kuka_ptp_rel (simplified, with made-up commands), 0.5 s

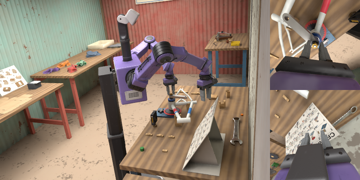R joints 153 39 19 111 -31 -72 -64, 471 -280 282, 0 0 -100, 90 43 0, 39. L joints 117 41 54 131 -64 -75 -162, 355 125 181, 0 0 -100, -100 -7 0, 29. Torso joints 827. Base. Camera -73 -1657 933, 8 93 -35, 98 -13 -13

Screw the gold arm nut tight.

L: PTP_REL {A1 1.44, A2 -0.93, A3 -1.44, A4 -0.09, A5 0.27, A6 1.58, A7 12.87}
